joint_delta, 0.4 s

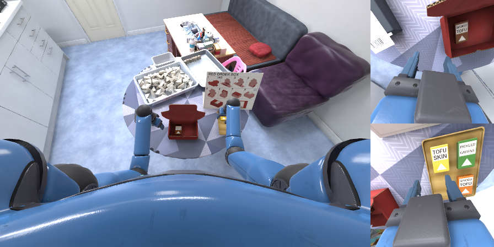R joints 8 18 77 1 -84 -7, 581 -285 87, 18 -1 -98, -2 -100 0, 64. L joints -1 3 107 6 -101 -23, 477 186 145, 14 -11 -98, -43 -90 4, 64. Torso joints 740. Base. Head 0 62. Camera 95 0 897, 47 0 -88, 0 -100 0

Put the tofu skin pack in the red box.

R527584352503566471500 L501499502500500499500 B500500500
